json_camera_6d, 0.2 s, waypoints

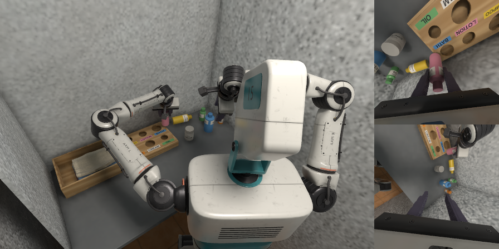R 127 -53 871, -3 32 95, 1 -95 32, 57. L -120 -58 1171, -11 29 95, -99 6 -13, 41. Base. Camera 1666, 4 -75 -66
{"right": {"position": [0.127, -0.053, 0.871], "rotation": [-0.999, -0.024, -0.028, 0.014, -0.948, 0.318], "gripper": 0.057}, "left": {"position": [-0.120, -0.058, 1.171], "rotation": [0.099, 0.955, -0.280, -0.989, 0.063, -0.135], "gripper": 0.041}, "base": [0.000, 0.000, 0.000]}

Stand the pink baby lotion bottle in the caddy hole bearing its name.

{"right": {"position": [0.127, -0.054, 0.871], "rotation": [-0.999, -0.025, -0.026, 0.015, -0.947, 0.320], "gripper": 0.057}, "left": {"position": [-0.143, -0.052, 1.161], "rotation": [0.121, 0.953, -0.277, -0.985, 0.080, -0.154], "gripper": 0.038}, "base": [0.000, 0.000, 0.000]}
